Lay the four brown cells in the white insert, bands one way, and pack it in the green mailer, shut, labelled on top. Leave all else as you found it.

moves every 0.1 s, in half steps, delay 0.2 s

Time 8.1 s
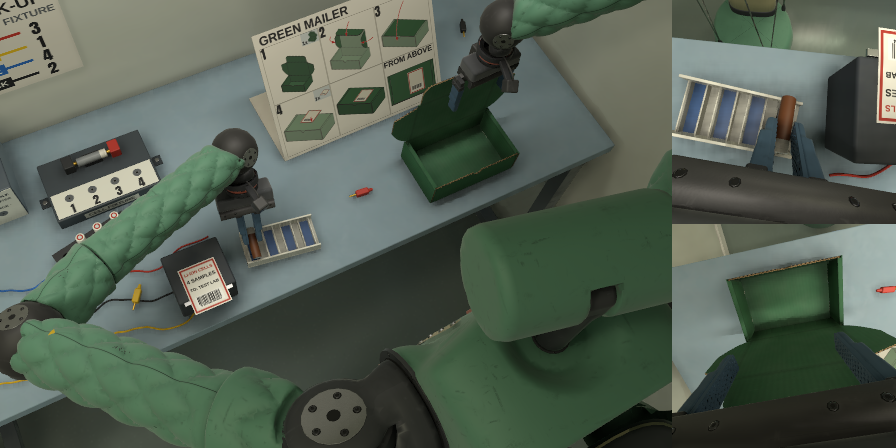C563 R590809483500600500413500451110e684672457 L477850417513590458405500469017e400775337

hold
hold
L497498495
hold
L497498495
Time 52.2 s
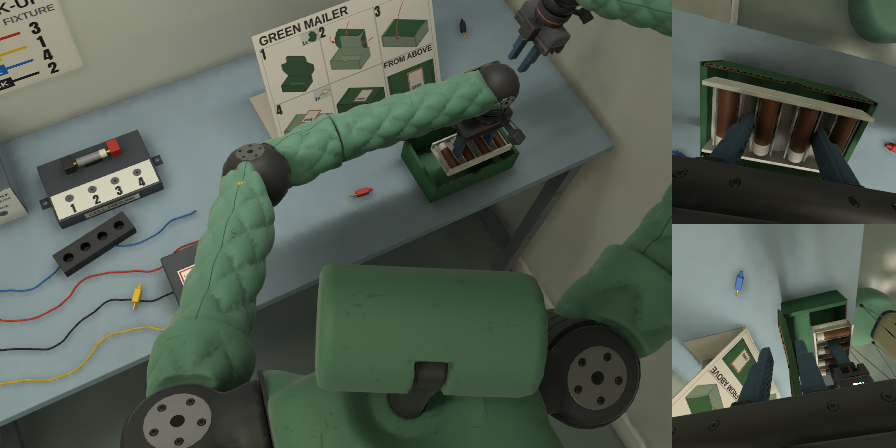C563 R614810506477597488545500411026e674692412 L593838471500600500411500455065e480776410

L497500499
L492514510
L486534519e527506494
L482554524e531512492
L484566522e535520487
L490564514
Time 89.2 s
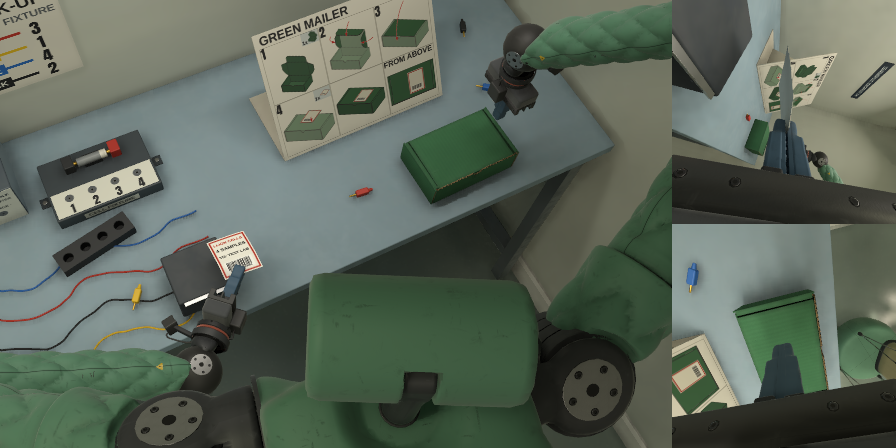C563 R605823482500600499547499411000e665679414 L476823393528515595505401514000e344770315

L598488556e577550617
L600490559e584546615
L599492558497500499500e587540606
L597494559e589534597
L597496559e592530591
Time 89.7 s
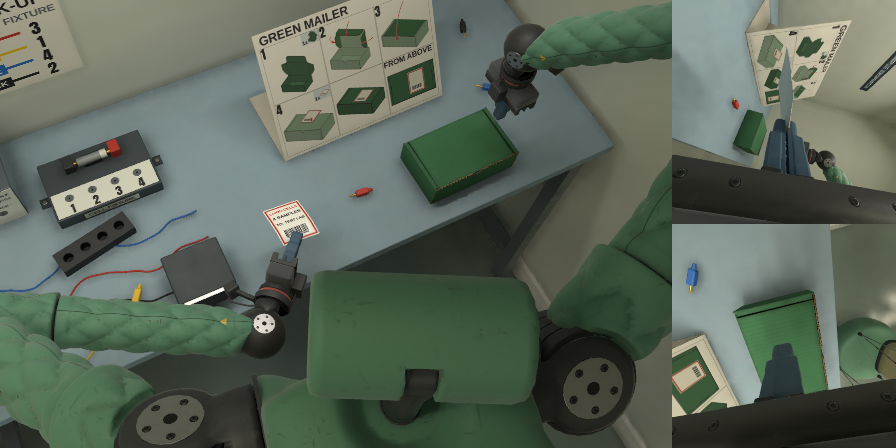C563 R605823482500600499547499411000e665678414 L503820409527516595505401515000e363785346

L600496559500498500500e598528589
L599496558e598524582
L598498556498500501500e597520573
L596498557498500501500e594516565
L596500557e597514561
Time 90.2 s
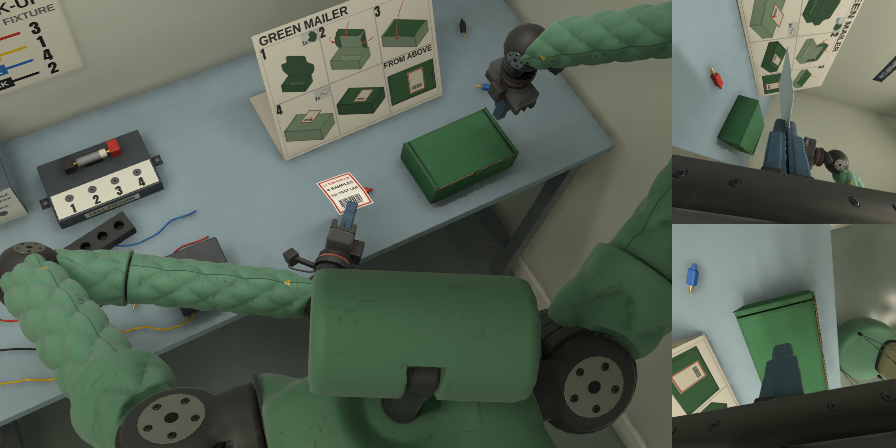C563 R605823482500600499547499411000e665678414 L529820426526517595505401516000e388794370

L597502559e601512557
L596504557498500501500e600510552
L596504557e599508546
L599506558497500499500e604506543
L599508558e605504537
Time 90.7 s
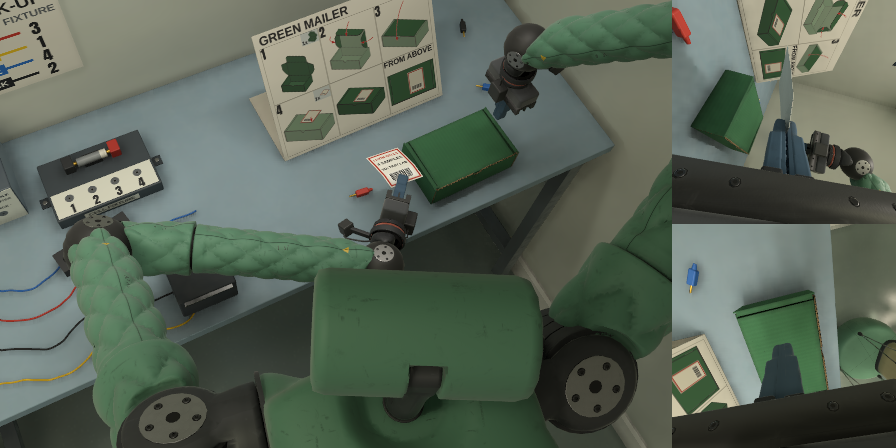C563 R605823482500600499547499411000e665678414 L555821442526518595505402517000e413798385

L596510557e604504533
L596516557498500501500e607504529
L593520556e605504523
L582526550e597506514
L569532541498500501500e585508507
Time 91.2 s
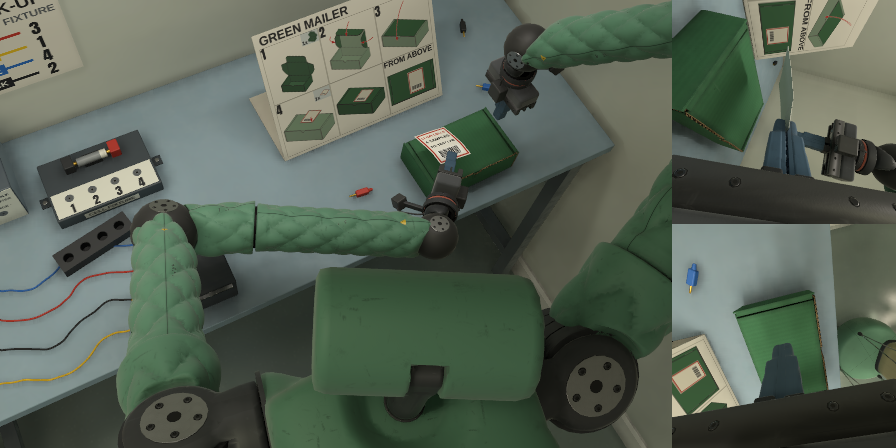C563 R605823482500600499547499411000e665678414 L581825459525520595505402519000e440800395

L542534525e559510500
L519530511e537510498
L504518502e518506498
hold
hold
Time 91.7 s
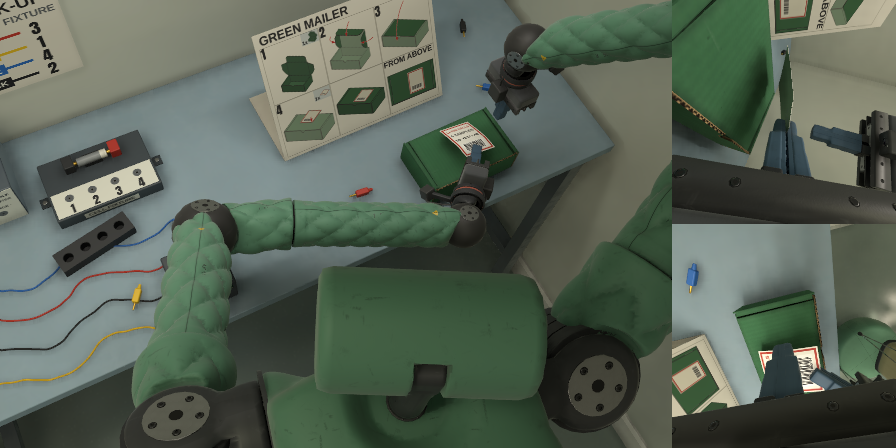C563 R605823482500600499547499411000e664677414 L594834467524521595506402520000e457802396

L499498498
R498498497 L499500498
R486506497 L499512498499498498500
R470516498 L496526498
R451528498502500499500 L496532498
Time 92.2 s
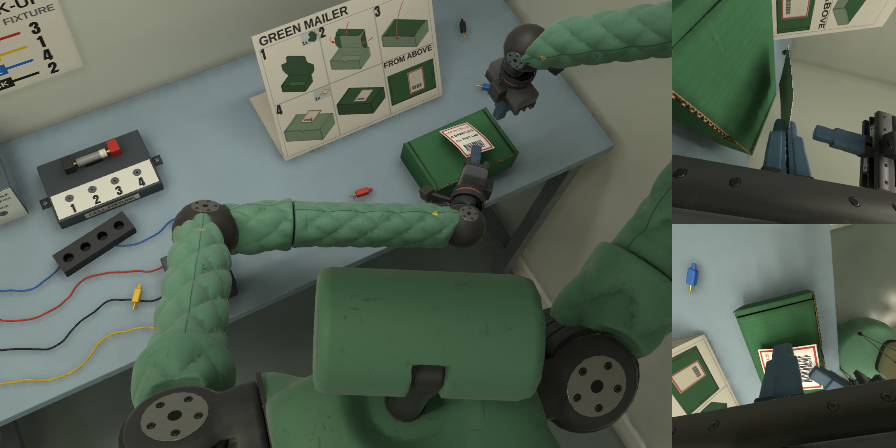C563 R605824482500600499546499411000e665677414 L594834467525521595506402520000e458802396

R438538500 L496530498
R432544501 L496524498502498499500e516508495
R435548499 L498518497
R454550499e454550544 L500508496500500500500
R476550496503500501500e469552534
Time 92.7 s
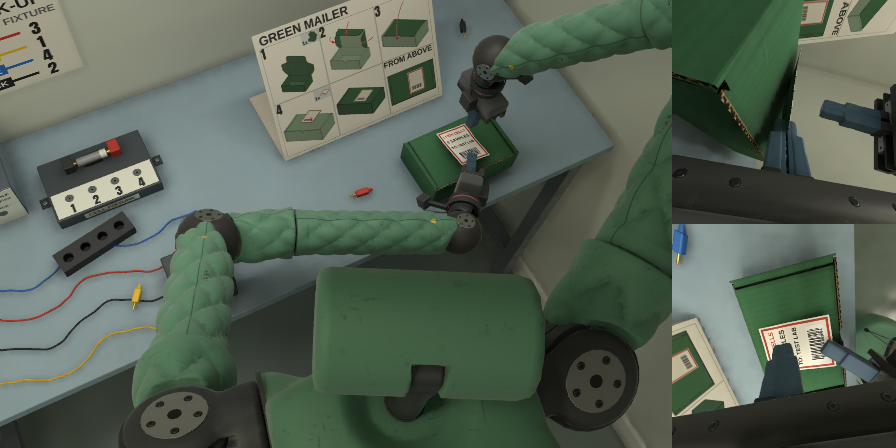C563 R591834482500600499546499411000e652680424 L594843467523520595505402520000e459806394

R491542497e475544528 L501496497
R496532498e461524528
R498524497e455516526
R496518498e457512523
R498516497e471518518
